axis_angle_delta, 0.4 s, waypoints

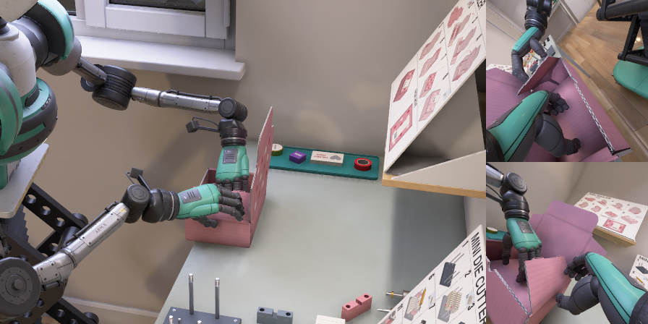R 464 2 878, 48 36 -80, 80 20 57, 40, tips 15 22 124, 20 77 125, 4 77 125, -12 78 122, -28 80 109. L 480 147 818, 16 -4 -99, 16 99 -1, 62, tips 14 -9 124, 20 -85 125, 4 -87 125, -12 -87 122, -27 -88 110. Base. Camera 504 -1255 1704, 0 88 -48, 100 1 2

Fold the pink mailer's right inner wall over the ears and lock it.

right position: 0.4 1.8 -1.4; rotation: -0.49 -0.13 0.86 38.8; gripper: 5.1; thumb: 0.0 -1.0 0.0; index: 0.2 0.3 0.0; middle: 0.0 0.0 0.1; ring: 0.0 0.0 0.0; little: 0.0 0.0 0.0
left position: -0.1 0.2 -0.8; rotation: 0.45 0.86 -0.26 0.5; gripper: 6.4; thumb: 0.1 0.1 0.0; index: 0.1 -0.1 0.1; middle: 0.0 0.0 0.0; ring: 0.0 0.0 0.0; little: -0.1 -0.1 -0.1
base: 0.0 0.0 0.0
